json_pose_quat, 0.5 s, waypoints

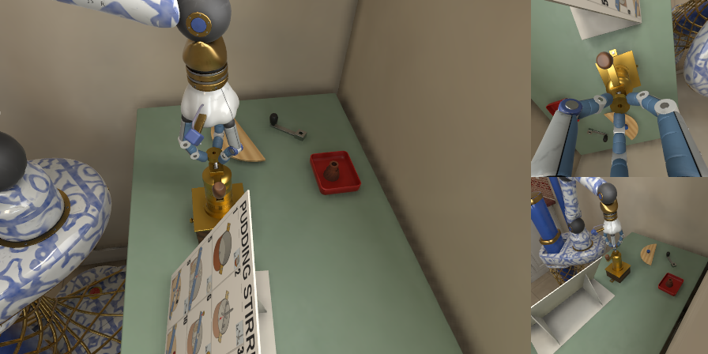R 357 -276 223, 0 0 -100, -13 99 0, 23, tips 0 -19 146, 17 10 146, -16 9 146. Base. Camera 83 -666 699, 48 45 -75, 72 -69 4
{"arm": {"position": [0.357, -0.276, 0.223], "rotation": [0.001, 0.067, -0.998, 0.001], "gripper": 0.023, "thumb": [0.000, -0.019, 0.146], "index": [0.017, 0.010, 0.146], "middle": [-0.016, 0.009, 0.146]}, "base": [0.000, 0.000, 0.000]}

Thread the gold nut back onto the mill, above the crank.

{"arm": {"position": [0.359, -0.276, 0.210], "rotation": [-0.003, 0.071, -0.997, 0.000], "gripper": 0.008, "thumb": [0.000, -0.007, 0.140], "index": [0.000, 0.000, 0.137], "middle": [0.000, 0.002, 0.137]}}
